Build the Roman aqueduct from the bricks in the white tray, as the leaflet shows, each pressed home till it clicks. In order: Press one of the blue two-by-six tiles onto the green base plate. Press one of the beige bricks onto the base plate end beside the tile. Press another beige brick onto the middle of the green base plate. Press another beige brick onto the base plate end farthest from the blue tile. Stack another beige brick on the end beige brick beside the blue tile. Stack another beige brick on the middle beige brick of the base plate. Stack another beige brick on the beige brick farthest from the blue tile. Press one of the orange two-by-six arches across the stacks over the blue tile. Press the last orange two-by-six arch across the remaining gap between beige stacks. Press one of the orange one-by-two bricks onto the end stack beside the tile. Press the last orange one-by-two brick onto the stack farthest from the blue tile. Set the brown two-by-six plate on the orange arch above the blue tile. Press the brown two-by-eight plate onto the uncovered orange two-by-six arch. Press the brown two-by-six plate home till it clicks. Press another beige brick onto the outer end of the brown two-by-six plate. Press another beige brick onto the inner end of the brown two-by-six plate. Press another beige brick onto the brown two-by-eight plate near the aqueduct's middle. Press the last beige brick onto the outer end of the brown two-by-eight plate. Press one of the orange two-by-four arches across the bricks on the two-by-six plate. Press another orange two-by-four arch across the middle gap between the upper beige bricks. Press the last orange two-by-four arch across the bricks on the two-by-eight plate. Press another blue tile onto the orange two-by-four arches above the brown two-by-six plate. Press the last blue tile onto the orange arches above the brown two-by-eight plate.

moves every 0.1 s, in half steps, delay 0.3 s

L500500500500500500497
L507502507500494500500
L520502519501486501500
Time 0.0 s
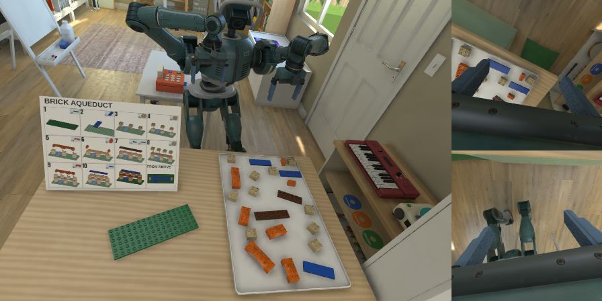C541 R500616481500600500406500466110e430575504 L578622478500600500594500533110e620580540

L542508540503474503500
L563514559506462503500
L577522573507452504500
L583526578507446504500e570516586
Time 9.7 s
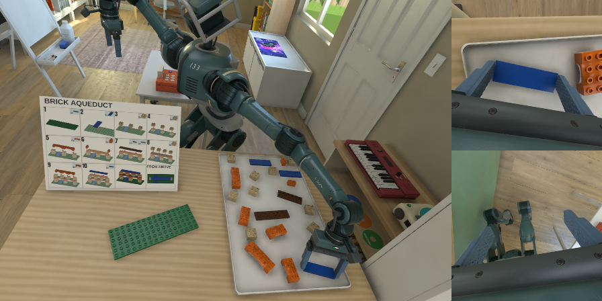C541 R398616519500600500442500582110e402575593 L601679329494594466402500519095e578628418

hold
hold
hold
hold
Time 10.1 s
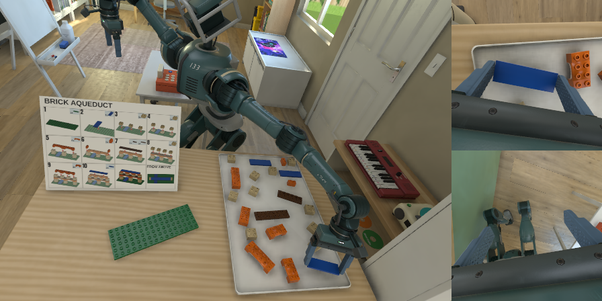C541 R398616519500600500442500582110e402575593 L601673329494594466402500519095e578627418

L483494500500504500500e504510501
L463488504500506500500
L434486506500512500500
L410486511501518501500
L389486513501520501500
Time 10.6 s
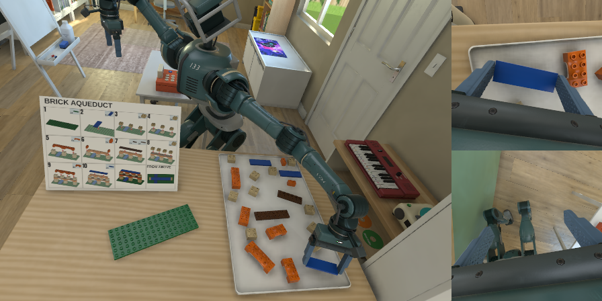C541 R398616519500600500442500582110e402575593 L597672329493594466402500521095e580628419

L379488515501522501500
L373488515501522501500e500506500
L374490514501522501500e493506493
L374492514500524503500
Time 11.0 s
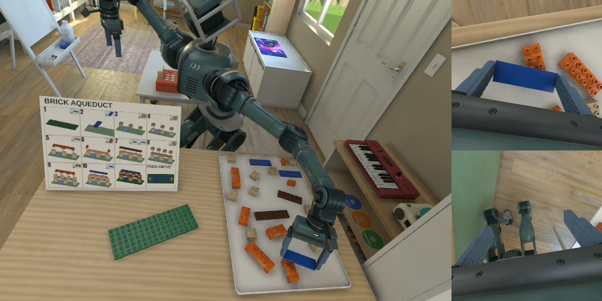C541 R398616519500600500442500582110e402575593 L578669331490594467405501532095e583630423

L373494515500524503500
L373496515500524500500
L374498514500522500500
L376500515501522501500
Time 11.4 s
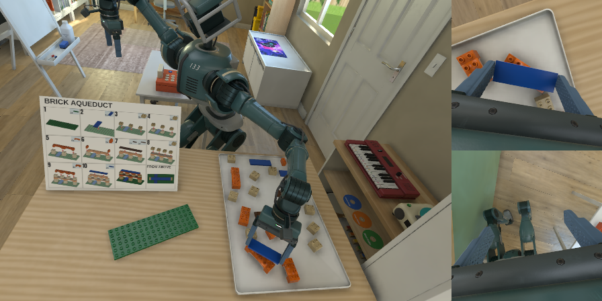C541 R398616519500600500442500582110e402575593 L548667335483594470413500550095e582630422

L376500515501522501500
L376502515500524500500
L376506515499524501500
L376508515499522501500
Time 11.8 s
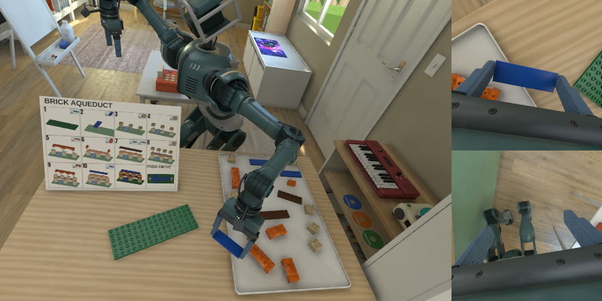C541 R398616519500600500442500582110e402575593 L524667338479594474422500562095e577627417

L376508515500522500500
L376510515500522500500
L379512515499522501500e425476465
L384514515499522501500e424476470
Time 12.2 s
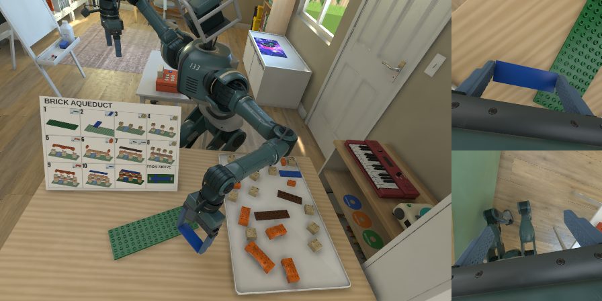C541 R398616519500600500442500582110e402575593 L494669342474594478435500576095e563621406

L393512512499520501500
L417514509500516500500
L444512507501510501500
L472510504
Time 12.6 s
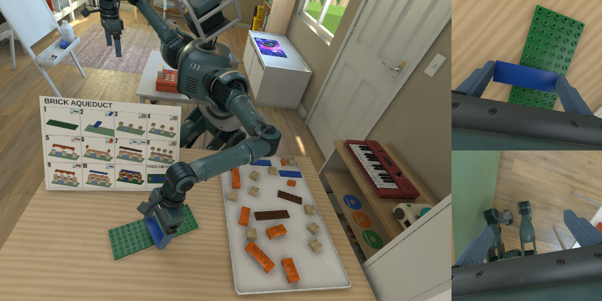C541 R398616519500600500442500582110e402575593 L472671345471594482447500584095e550617400

L490508502499502501500
hold
hold
hold
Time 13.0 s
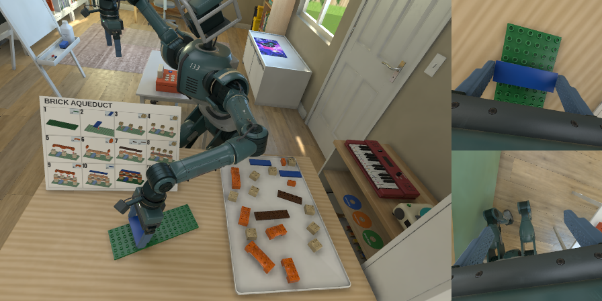C541 R398616519500600500442500582110e402575593 L461674347470594484452500588095e540616398

hold
L503506503
L504512504503500500500
L503516503
L500516500
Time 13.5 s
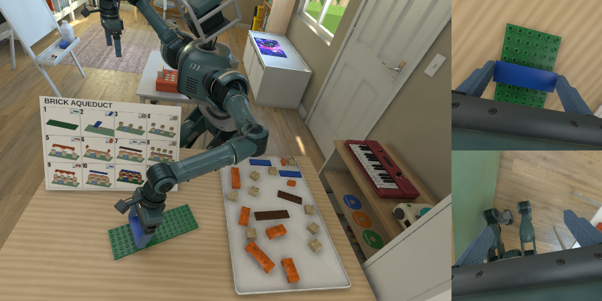C541 R398616519500600500442500582110e402575593 L461674347469594484452500588095e540616398

L500512500
L500508500
L500508500
L500510500
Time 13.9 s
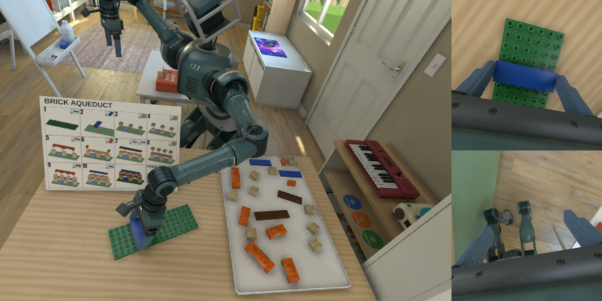C541 R398616519500600500442500582110e402575593 L462678347469594485452499588095e540617398

L501518501
L504528501501500499500
L506538503503500497500
L509546503
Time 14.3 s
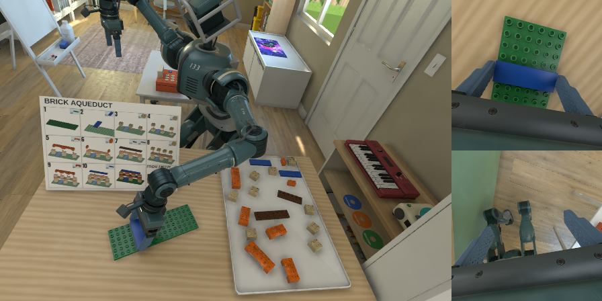C541 R398616519500600499442500582110e402575593 L462679347469594484452499588095e540618398

L509546503
L509544503505500494500
hold
hold
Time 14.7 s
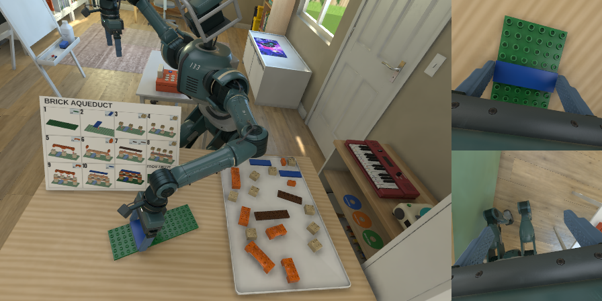C541 R399616520500600499442501582110e402575593 L462680347468593483452500588095e541618398

L504524501504500496500
L503506500504500498512
L501502501
hold
L500502500
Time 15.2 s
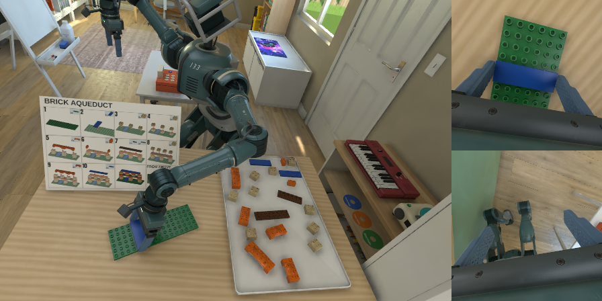C541 R398616519500600499442501582110e402575593 L462680347469594483452500588095e541618398

L500500500
L500482500
L499464501
L499472501
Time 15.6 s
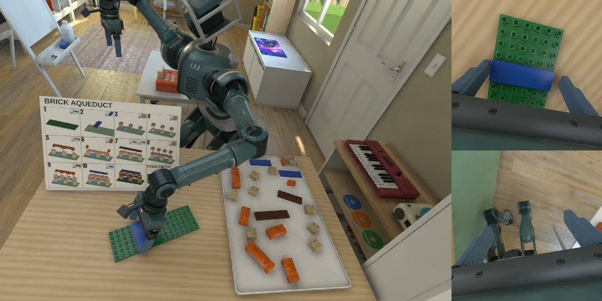C541 R398616519500600499442500582110e402575593 L462680347469594484452499588107e541618398

L499492501500500500460
L497500500500500500460
L496500502500500500460
L496502504500500500460
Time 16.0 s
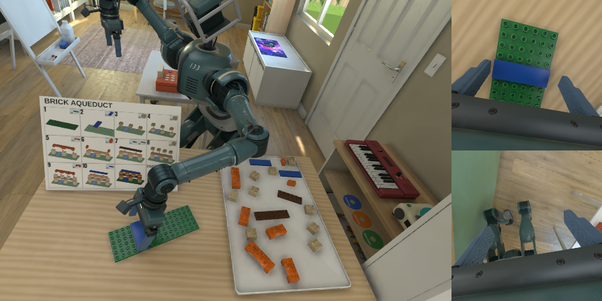C541 R398616519500600499442500582110e402575593 L462675347469594485452499588107e541617398

L496502504500500500460
L496502504500500500460
L493502504500500500460
L493504504500500500460
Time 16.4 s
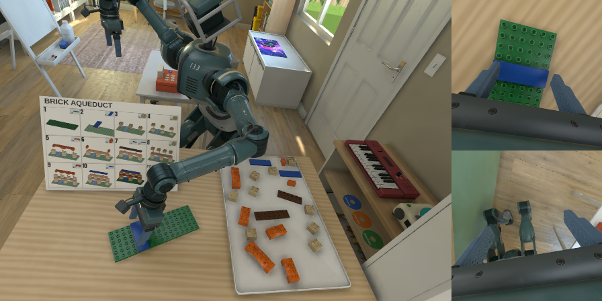C541 R398616519500600500442500582110e402575593 L461675348469594485452499588071e541617398

L496502504500500500465
L496502504
L497502503
L497502503
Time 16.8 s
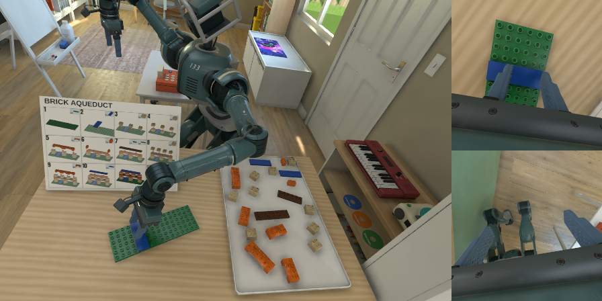C541 R398616519500600500442500582110e402575593 L460676349469594485452499588035e540617398

L499504501
L500516500
L501528501501500499500e497500500
L506538503501500496500e497502500
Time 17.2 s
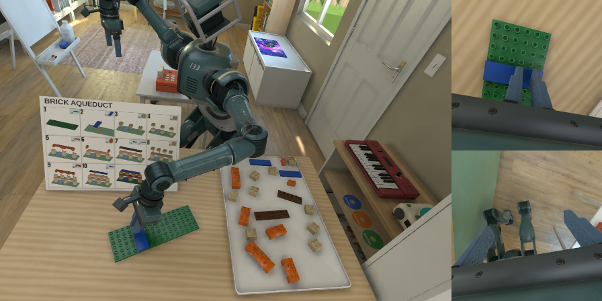C541 R398616519500600500442500582110e402575593 L459676350469594485452499588013e540617397

L507544504e496506499
L507548504
L507544504
L504518501504500496500
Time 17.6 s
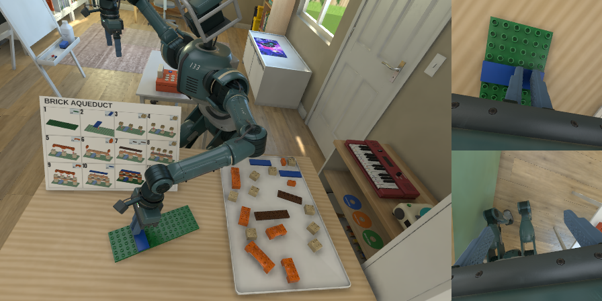C541 R399616520500600499442501582110e402575593 L459678350469594484452500588014e539617397

L503490497504500498500
L512484476
L521488457
L519510468
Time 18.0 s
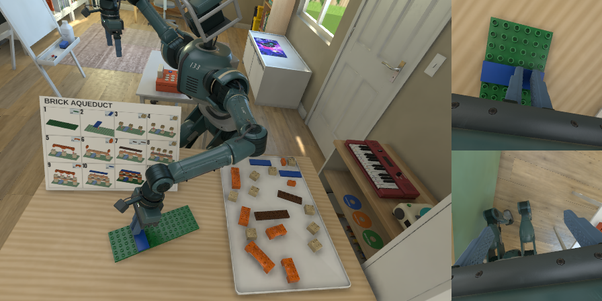C541 R398616519500600499442501582110e402575593 L459678350470594484452500588013e540617397

L508526488500500497500
L504536501
L507544504501500496500
L507548504
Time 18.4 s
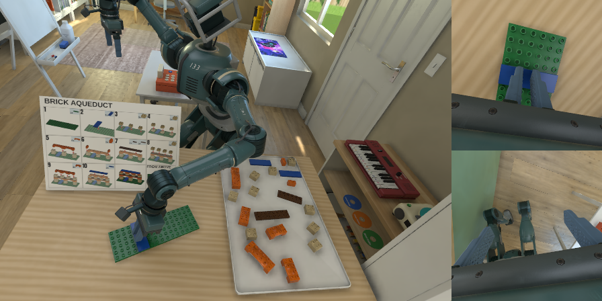C541 R398616519500600500442500582110e402575593 L462678343469594485452499588013e539618397

L507544504
L503518503504500496500
L499490504504500498500
L488484519
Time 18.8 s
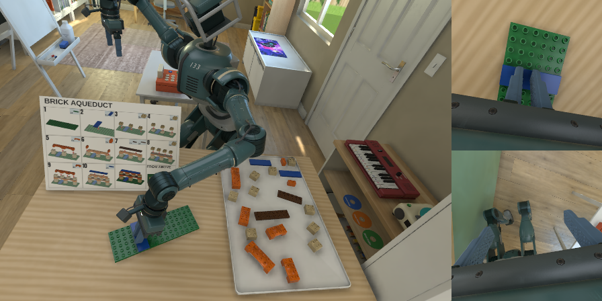C541 R399616520500600499442501582110e402575593 L462678343469593483452500588013e539618397

L480488533
L487508526
L497526509
L504538501501500499500
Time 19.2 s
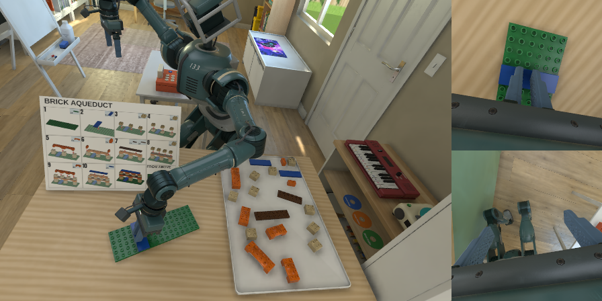C541 R398616519500600500442500582110e402575593 L462677345470594485452499588013e539618397

L507546504501500496500e491504497
L509550503
hold
hold
